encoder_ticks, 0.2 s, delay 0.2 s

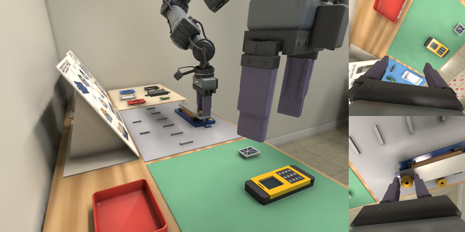R joints 33 26 -81 90 -66 -49 -23, 295 -93 52, 0 0 -100, -32 -95 0, 39. L joints 21 1 13 83 -5 -101 93, 548 327 216, 5 -3 -100, -98 -18 -4, 94. Torso joints 636. Base. Camera 776 464 311, -50 -79 -35, -83 55 -5
2425,2348,1132,3077,1300,1491,1788,39,2284,2062,2193,2994,1991,894,3101,94,636,0,0,2048

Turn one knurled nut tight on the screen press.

2457,2346,1087,3080,1308,1510,1644,0,2284,2062,2194,2993,1991,894,3101,94,636,0,0,2048
